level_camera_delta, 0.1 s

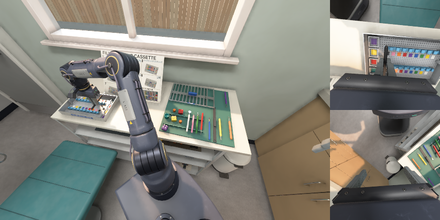R 450 311 68, 0 100 0, -62 0 78, 110. L -426 537 478, 1 100 0, -98 1 20, 9. Base. Head 52 52. Camera 621, 0 78 62, 100 0 0

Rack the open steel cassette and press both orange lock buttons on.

R500500500 L490525501501500501498 B500500500
